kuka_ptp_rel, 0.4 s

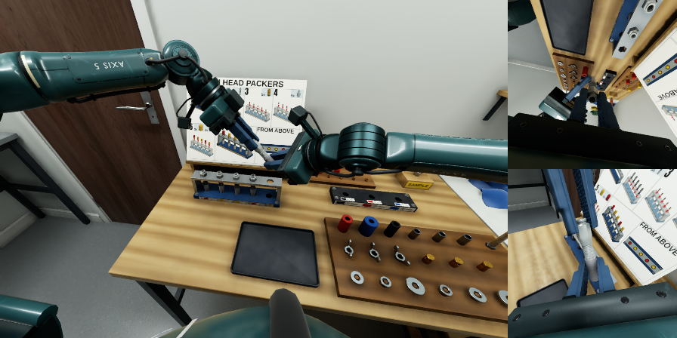R joints 97 39 -96 118 -122 39 -158, 483 20 221, 51 65 -56, 86 -38 34, 17. L joints 113 42 -105 93 -43 60 -49, 486 69 270, -1 -66 -75, 100 -1 0, 18. Torso joints 373. Base. Head 8 39. Camera 114 12 493, 77 11 -63, 14 -99 0

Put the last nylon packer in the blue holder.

R: PTP_REL {A1 0.83, A2 -0.08, A3 -1.11, A4 -0.01, A5 -0.30, A6 -0.74, A7 0.81}
R: GRIP(31.8)
L: PTP_REL {A1 -0.04, A2 -0.01, A3 -0.02, A4 0.03, A5 -0.03, A6 -0.06, A7 0.00}
L: GRIP(9.4)
